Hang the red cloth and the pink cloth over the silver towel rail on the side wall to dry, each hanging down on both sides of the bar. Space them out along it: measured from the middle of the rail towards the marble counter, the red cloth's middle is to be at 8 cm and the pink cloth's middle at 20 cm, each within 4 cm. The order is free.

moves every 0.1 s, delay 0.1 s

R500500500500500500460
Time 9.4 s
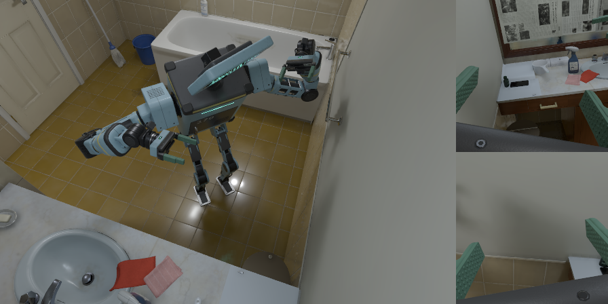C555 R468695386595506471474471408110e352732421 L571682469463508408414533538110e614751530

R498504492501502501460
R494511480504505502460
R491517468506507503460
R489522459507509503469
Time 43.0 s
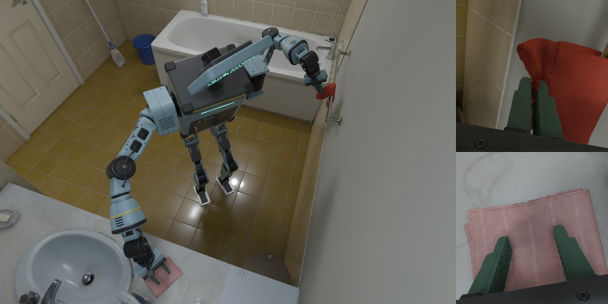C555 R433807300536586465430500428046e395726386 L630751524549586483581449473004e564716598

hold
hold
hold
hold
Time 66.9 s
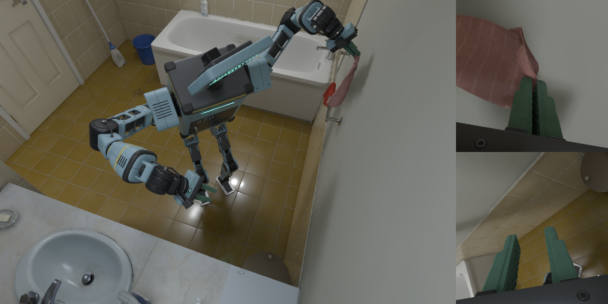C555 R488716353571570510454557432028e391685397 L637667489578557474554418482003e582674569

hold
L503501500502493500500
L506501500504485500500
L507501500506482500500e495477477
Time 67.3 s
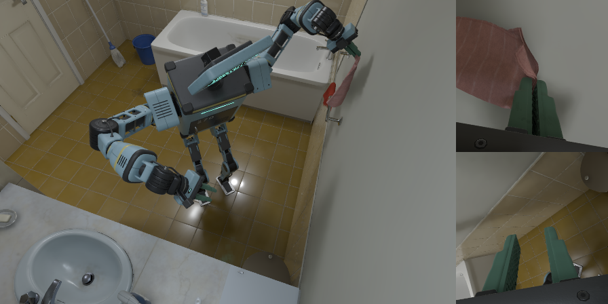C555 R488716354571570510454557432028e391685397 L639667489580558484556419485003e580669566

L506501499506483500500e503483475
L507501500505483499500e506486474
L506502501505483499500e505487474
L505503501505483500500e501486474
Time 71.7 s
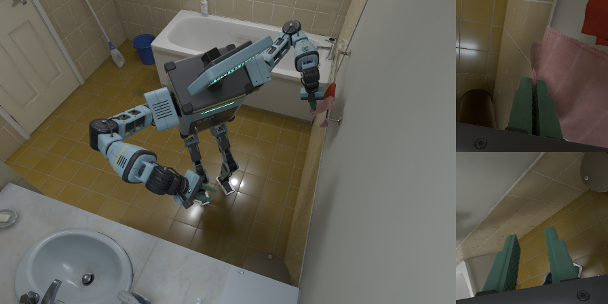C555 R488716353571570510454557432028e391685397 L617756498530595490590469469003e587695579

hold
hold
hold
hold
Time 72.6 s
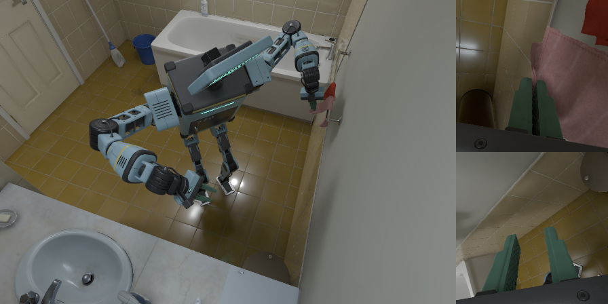C555 R488716353571570510454557432028e391685397 L617756498530595490590469469003e587695579

hold
L500500500500500500530
hold
hold
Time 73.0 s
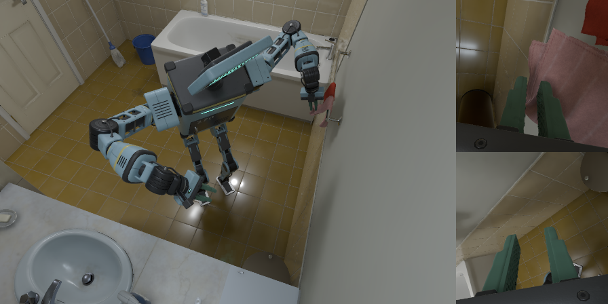C555 R488716353571570510454557432028e391685397 L617756498530595490590469469027e587695579

hold
hold
hold
hold
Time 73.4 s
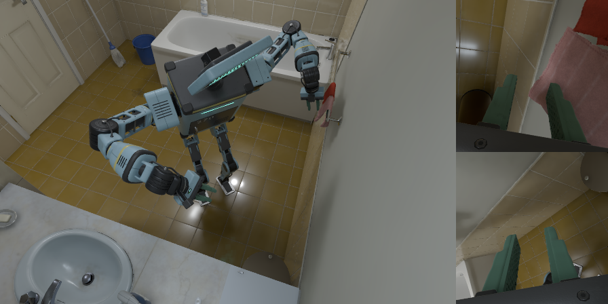C555 R488716353571570510454557432028e391685397 L617756498530595490590469469033e587695579

hold
L499499500
L495493501
L491484503
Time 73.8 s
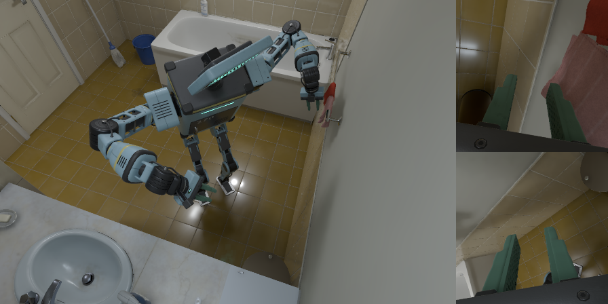C555 R488716353571570510454557432028e391685397 L616754498529595490590469469033e587695580

L488475504e492500506
L485469505
L482465502
L479462498
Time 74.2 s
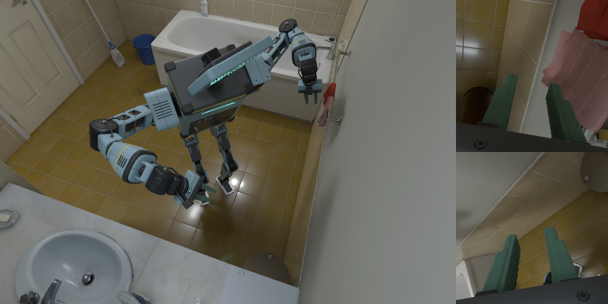C555 R488716353571570510454557432028e391685397 L609741500530595490590468469033e583694582

L479466493500500501500
L480473490
L487485492e509496491
hold
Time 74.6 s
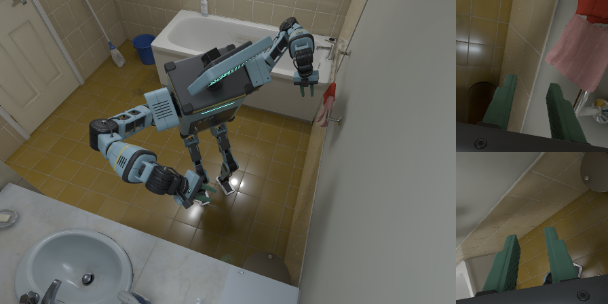C555 R488716353571570511454557432028e391685397 L601729497530595490590469469033e586691578

L500500499
hold
hold
hold
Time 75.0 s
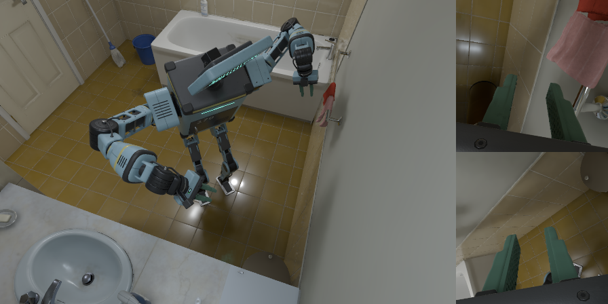C555 R488716353571570510454557432028e391685397 L601729497529595490590469469033e586691578

hold
hold
hold
hold
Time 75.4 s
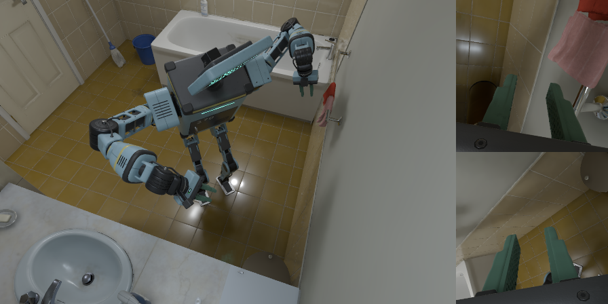C555 R488716353571570510454557432028e391685397 L601729497529595490590469469033e586691578

hold
hold
hold
hold
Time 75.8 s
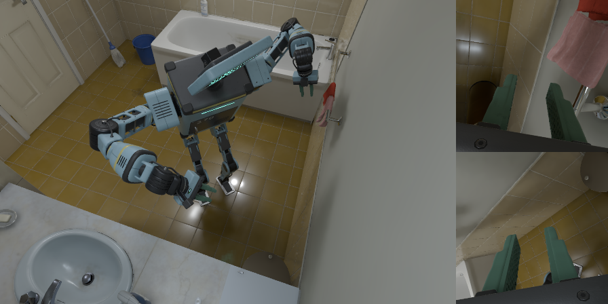C555 R488716353571570510454557432028e391685397 L601729497529595490590469469033e586691578

hold
hold
hold
hold
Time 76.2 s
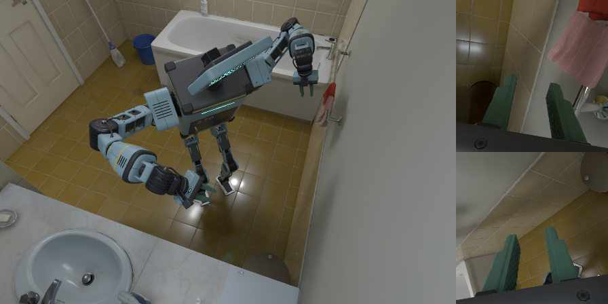C555 R488716353571570510454557432028e391685397 L601729497529595490590469469033e586691578

done
